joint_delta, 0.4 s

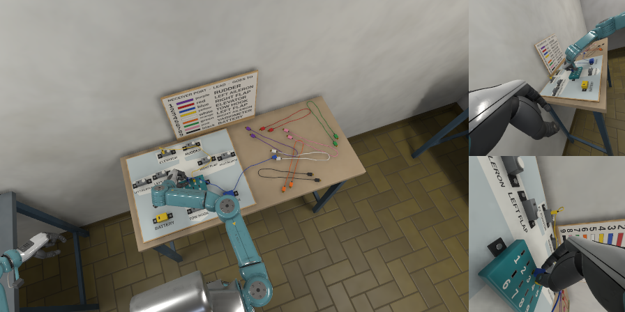R joints 99 5 -92 69 41 -99 52, 639 -106 64, -4 -58 -81, 100 -5 -1, 3, tips 16 34 124, 16 60 126, 7 45 63. L joints 105 82 -66 90 125 -81 -22, 470 392 242, -4 -31 -95, -76 63 -17, 15, tips 15 -26 124, 15 -68 125, 7 -44 74. Torso joints 226. Base. Camera 95 -180 1356, 41 -12 -90, -33 -94 -2

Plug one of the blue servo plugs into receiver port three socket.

R491500482530456478567497t502516494i503482493m500500500 L500499500499500500500501t500500500i500501500m500500500 B500500500
